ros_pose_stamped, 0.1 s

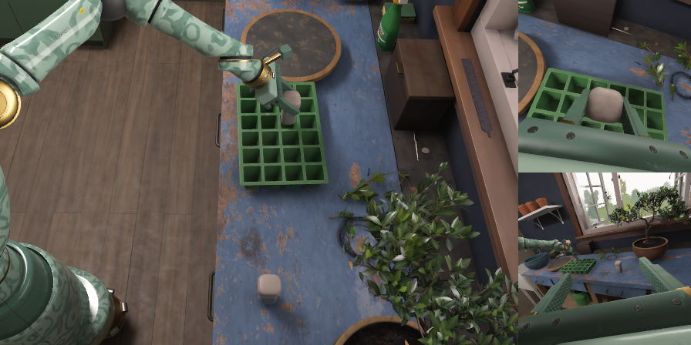R 399 3 1225, 36 93 -7, 93 -36 -2, 110. L 343 807 1025, 47 50 -73, 73 -68 1, 48. Camera 810 151 1995, -34 40 -85, 71 70 4
right_pose: {position: {x: 0.3989, y: 0.0028, z: 1.2245}, orientation: {x: -0.607, y: -0.409, z: -0.557, w: 0.393}}
right_gripper: {position: 0.1100}
left_pose: {position: {x: 0.3426, y: 0.8065, z: 1.0251}, orientation: {x: -0.852, y: -0.372, z: -0.340, w: 0.144}}
left_gripper: {position: 0.0484}

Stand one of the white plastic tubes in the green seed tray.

right_pose: {position: {x: 0.3992, y: 0.0028, z: 1.2244}, orientation: {x: -0.607, y: -0.408, z: -0.557, w: 0.393}}
left_pose: {position: {x: 0.3367, y: 0.8160, z: 1.0135}, orientation: {x: -0.848, y: -0.381, z: -0.336, w: 0.152}}
left_gripper: {position: 0.0370}
